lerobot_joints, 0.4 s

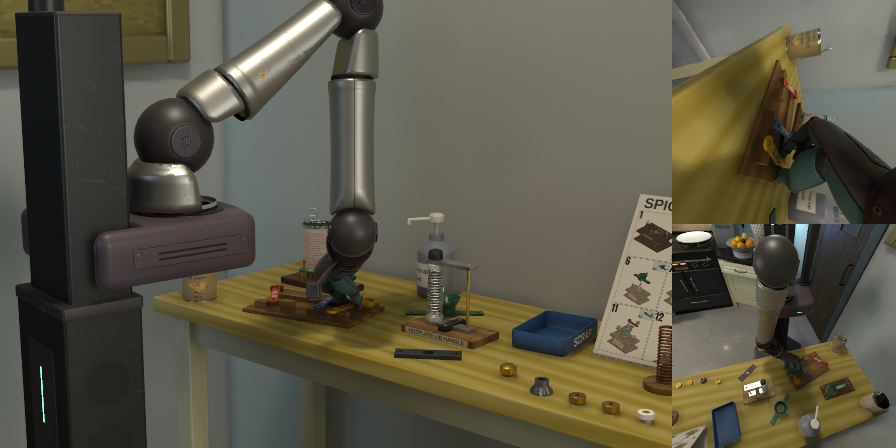R joints 10 57 -12 127 -74 -66 -53, 418 33 801, 63 12 -76, -11 99 6, 4, tips 15 32 124, 16 57 125, 6 43 72, -10 41 64, -21 39 58. Torso joints 702. Base. Camera -663 -1308 1281, 60 77 -19, 79 -62 0
{"j1.pos": 9.9, "j2.pos": 57.5, "j3.pos": -12.3, "j4.pos": 127.0, "j5.pos": -74.1, "j6.pos": -66.2, "j7.pos": -52.6, "grip.pos": 4, "thumb_x.pos": 15.0, "thumb_y.pos": 31.7, "thumb_z.pos": 124.3, "index_x.pos": 15.9, "index_y.pos": 56.9, "index_z.pos": 125.4, "middle_x.pos": 6.5, "middle_y.pos": 43.4, "middle_z.pos": 72.4, "ring_x.pos": -9.9, "ring_y.pos": 40.6, "ring_z.pos": 64.1, "little_x.pos": -21.4, "little_y.pos": 39.0, "little_z.pos": 58.0, "t1.pos": 702.3, "forward.pos": 0.0, "left.pos": 0.0, "turn_left.pos": 0.0}

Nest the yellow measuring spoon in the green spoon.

{"j1.pos": 8.2, "j2.pos": 52.3, "j3.pos": -10.5, "j4.pos": 131.2, "j5.pos": -67.7, "j6.pos": -64.5, "j7.pos": -51.1, "grip.pos": 0, "thumb_x.pos": 15.8, "thumb_y.pos": 41.4, "thumb_z.pos": 121.7, "index_x.pos": 16.8, "index_y.pos": 48.3, "index_z.pos": 122.9, "middle_x.pos": 6.5, "middle_y.pos": 43.4, "middle_z.pos": 68.4, "ring_x.pos": -9.9, "ring_y.pos": 40.5, "ring_z.pos": 60.2, "little_x.pos": -20.4, "little_y.pos": 40.0, "little_z.pos": 54.9, "t1.pos": 702.4, "forward.pos": 0.0, "left.pos": 0.0, "turn_left.pos": 0.0}
